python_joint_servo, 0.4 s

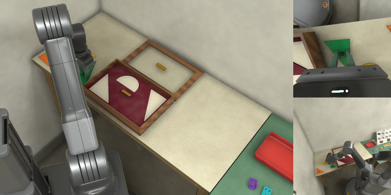R joints -93 45 84 0 51 -121, 102 521 17, 1 -1 -100, -55 83 -1, 24. Torso joints 370. Base. Camera 109 -518 1148, 16 59 -79, 97 -25 0
arm.servo_j([-1.617, 0.793, 1.463, -0.007, 0.893, -2.106])
arm.gripper.move(0.024)
torso.move(0.370)
base.move(0.000, 0.000, 0.000)

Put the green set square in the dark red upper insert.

arm.servo_j([-1.614, 0.793, 1.460, 0.003, 0.894, -2.115])
arm.gripper.move(0.000)
